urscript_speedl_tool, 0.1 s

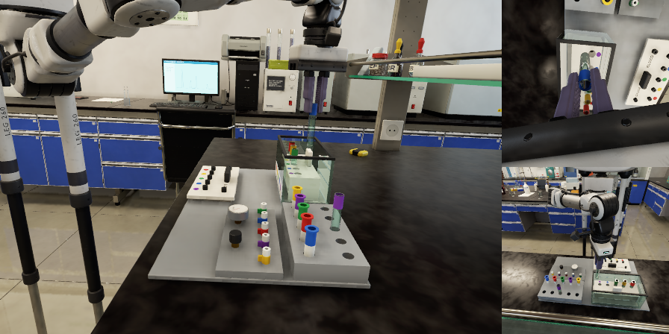R 137 68 670, 0 100 0, -95 0 -30, 14. Base. Camera 302, 1 30 95, 100 -4 0

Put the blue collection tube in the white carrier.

speedl(in_tool([-0.142, -0.001, 0.141, 0.00, 0.00, 0.00]), a=5)
rq_move(228)
set_base([0.000, 0.000, 0.00])
